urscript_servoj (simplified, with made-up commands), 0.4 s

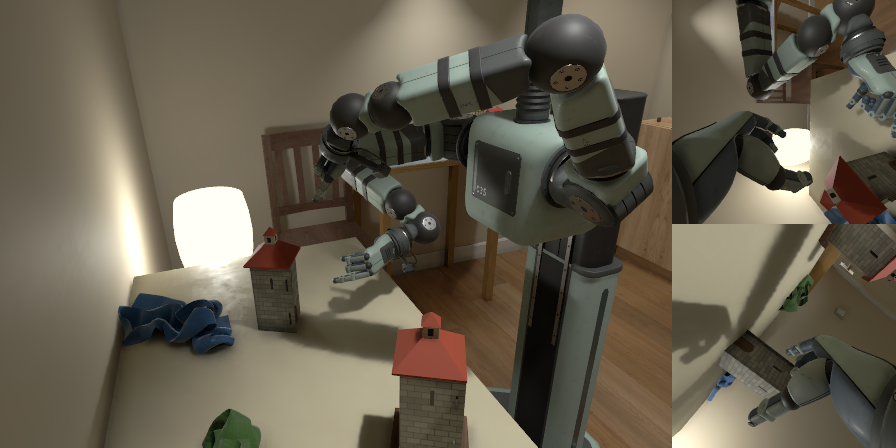R joints 86 24 65 135 28 105 -122, 447 -60 95, 84 -47 -25, 50 87 3, 60, tips 12 -10 103, 13 89 104, 5 36 62, -8 34 55. L joints 144 16 41 97 -11 -38 -99, 483 -48 280, 43 -27 -86, 49 87 -3, 39, tips 13 -4 104, 13 -74 105, 5 -37 62, -8 -34 55. Torso joints 666. Base. Camera 721 756 568, -29 -87 -40, -94 33 -5
right: servoj([1.4985, 0.4169, 1.1430, 2.3579, 0.4868, 1.8260, -2.1371])
right: rq_move(65)
right: set_thumb([0.012, -0.010, 0.103])
right: set_index([0.013, 0.089, 0.104])
right: set_middle([0.005, 0.036, 0.062])
right: set_ring([-0.008, 0.034, 0.055])
left: servoj([2.5160, 0.2785, 0.7126, 1.6862, -0.1906, -0.6558, -1.7332])
left: rq_move(133)
left: set_thumb([0.013, -0.004, 0.104])
left: set_index([0.013, -0.074, 0.105])
left: set_middle([0.005, -0.037, 0.062])
left: set_ring([-0.008, -0.034, 0.055])
set_torso([0.666])
set_base([0.000, 0.000, 0.0000])

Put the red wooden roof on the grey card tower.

halt
